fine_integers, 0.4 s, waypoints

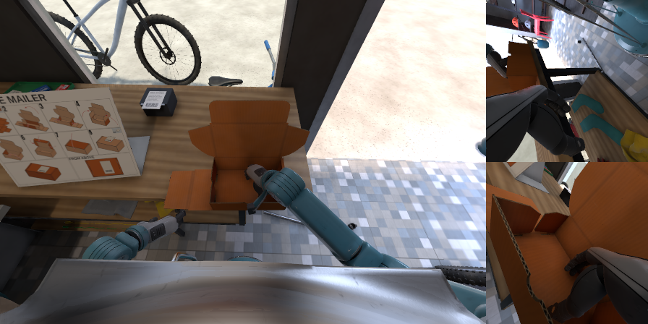R 390 -32 18, 0 0 -100, 91 42 0, 72, tips 15 3 124, 21 90 126, 4 90 126. L 292 264 -26, 58 34 -74, -33 93 16, 56, tips 15 -11 124, 21 -82 125, 4 -82 125. Base. Head 1 57. Camera 122 1 592, 54 1 -84, 2 -100 0
39008,-3207,1772,16829,26489,53,7240,1490,294,12440,2147,9017,12560,426,9050,12575,29200,26359,-2633,-3437,24132,3548,5603,1508,-1105,12408,2139,-8183,12507,447,-8233,12544,0,0,0,246,10011

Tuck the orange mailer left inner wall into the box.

38831,-3266,884,16884,26723,-380,7616,1480,309,12378,2153,9024,12557,499,9836,12729,29648,26347,-1386,-3379,24111,3375,5600,1510,-1088,12408,2135,-8132,12505,451,-8183,12539,-2,-1,1,246,10011
